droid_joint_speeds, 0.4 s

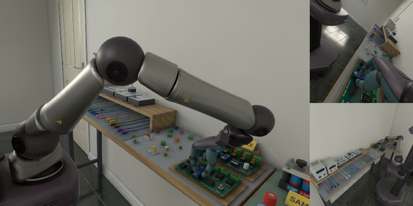R joints 62 50 29 66 8 95 -129, 437 -296 34, -2 5 -100, -1 100 5, 8, tips 16 31 124, 15 64 125, 7 45 62, -10 43 56, -22 42 51. Torso joints 537. Base. Camera -22 -580 375, 65 72 -24, 75 -66 6

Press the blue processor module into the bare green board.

[0.00, -0.03, 0.01, -0.03, 0.01, 0.05, 0.02, 0.91, 0.000, 0.000, 0.000, 0.000, 0.000, 0.000, 0.000, 0.000, 0.000, 0.000, 0.000, 0.000, 0.000, 0.000, 0.000, 0.000, 0.000, 0.000, 0.000]
